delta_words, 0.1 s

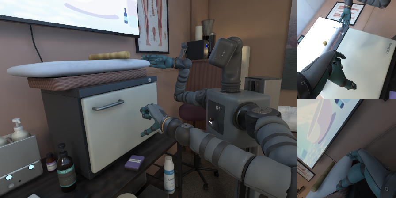R 8 -18 926, -78 -3 -62, -61 -19 77, 96, tips 15 -12 123, 21 106 124, 4 106 125, -13 107 122, -28 104 102. L -33 226 606, -73 45 51, -3 73 -68, 65, tips 15 7 124, 16 -101 125, 6 -44 75, -10 -40 66, -21 -39 59. Camera 423, -1 22 98, 100 6 0

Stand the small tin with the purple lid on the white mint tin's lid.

R right 0 L left 5 down 43 near 8 tipnear 16 cw 6 tipleft 5 open 1t500500500i500500500m500500500r500500500l499500501
